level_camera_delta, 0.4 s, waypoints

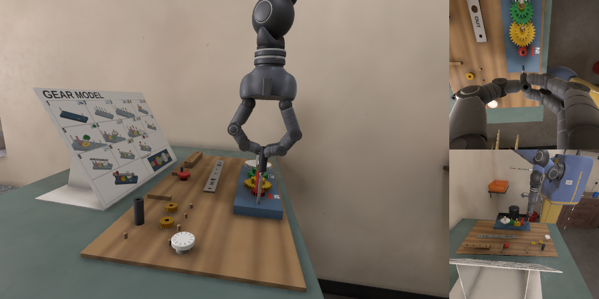R 90 116 460, 4 100 2, 98 -3 -22, 6, tips 0 -16 158, 15 13 160, -15 12 160. Base. Camera 272, 1 24 97, 100 -6 0

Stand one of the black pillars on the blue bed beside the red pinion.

R500507505500500497494t500503498i500496498m500498499 B500500500
